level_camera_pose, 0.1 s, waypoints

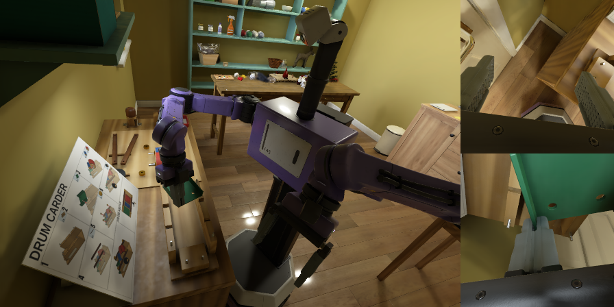R -89 522 460, 15 95 -26, 72 8 69, 3. L 147 403 236, -37 87 -33, -67 0 74, 94. Base. Camera 698, 7 58 81, 99 -13 0
R478631365515595474572508569003 L537601309463587467433500574094 B500500500

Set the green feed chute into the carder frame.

R481631350514593467584506554000
